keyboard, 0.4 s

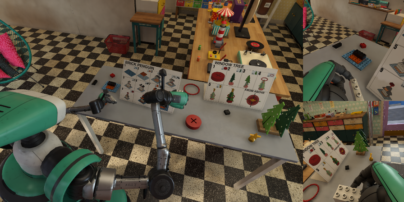R 147 593 553, 16 70 70, 98 0 -21, 14, tips 15 26 124, 15 65 125, 7 43 67, -10 40 61, -19 36 57. L -262 825 732, 53 72 45, 64 0 -77, 37, tips 15 -12 125, 14 -84 126, 6 -44 65, -10 -40 59, -21 -38 54. Base. Camera 929, 1 75 66, 100 -1 0

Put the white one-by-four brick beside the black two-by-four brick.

R> x14 L> a39 f1 w85 q15 x15
